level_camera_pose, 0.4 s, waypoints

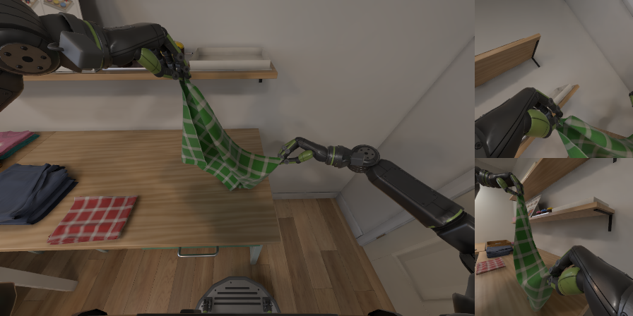R 144 382 362, -79 60 -9, -45 -49 75, 0, tips 16 42 124, 23 50 126, 7 48 126, -12 47 122, -27 49 109. L -127 125 380, 37 80 48, -47 60 -65, 0, tips 16 -47 122, 27 -54 126, 4 -52 125, -12 -47 122, -27 -49 109. Base. Head 0 46. Camera 1431, 0 72 70, 100 0 0
R536595340421560491455451575000t500500500i500500500m500500500r500500500l500500500 L468531345537580548453560435000t500500500i500500500m500500500r500500500l500500500 B500500500 E500500

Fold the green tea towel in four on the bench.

R541587341431572497446451568000t503533482i496479490m498490495r500501500 L464535344531581549458558430000t503475486i493518492m501507496
